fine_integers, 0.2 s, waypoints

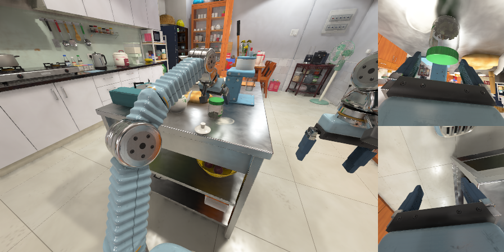R 424 -203 39, 0 0 -100, 0 100 0, 94. L 633 144 97, 65 -16 -74, 24 97 0, 94. Camera 55 36 297, 78 34 -52, 40 -92 0
42422,-20273,3902,2,-31396,-5,9400,63343,14409,9670,2934,23962,-1142,9382

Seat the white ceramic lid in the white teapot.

42425,-20263,3900,1,-31406,-3,9400,63309,14448,9812,2936,23959,-1140,9382
